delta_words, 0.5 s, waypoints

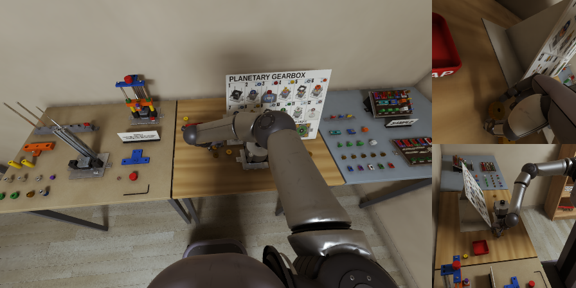R -5 654 418, 0 100 0, 83 0 56, 21, tips 13 16 105, 13 63 106, 5 37 62, -8 33 55. Base. Camera 669, 0 83 55, 100 0 0

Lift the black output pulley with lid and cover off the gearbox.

R up 79 open 1t500500500i500500500m500500499r500500500
